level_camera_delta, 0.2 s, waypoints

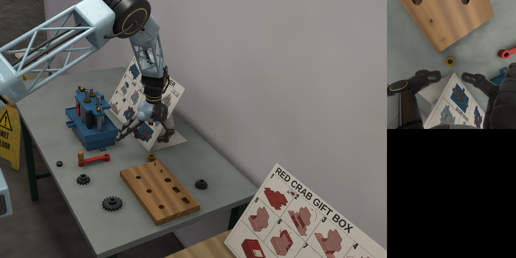R -77 881 1342, 0 100 0, -100 0 5, 42, tips 0 -34 158, 30 125 157, 0 32 161, -30 125 157. Base. Camera 973, 5 52 85, 100 -10 0

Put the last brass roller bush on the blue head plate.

R505559497500501499501t500500500i500499501m500500500r500500500 B500500500
